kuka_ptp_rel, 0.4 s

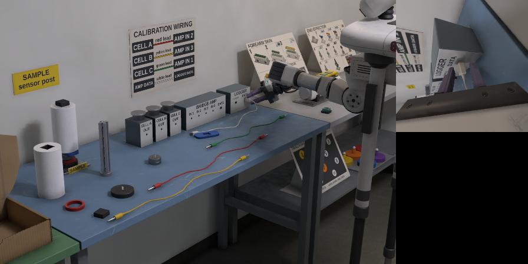R joints -3 97 112 80 -41 -93 130, 901 -224 906, 77 47 -44, -12 -57 -81, 35. Torso joints 615. Base. Camera -752 2062 1759, 62 -71 -34, -76 -66 0

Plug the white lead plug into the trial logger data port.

PTP_REL {A1 -5.86, A2 -1.46, A3 -5.61, A4 4.81, A5 0.91, A6 4.77, A7 -10.59}
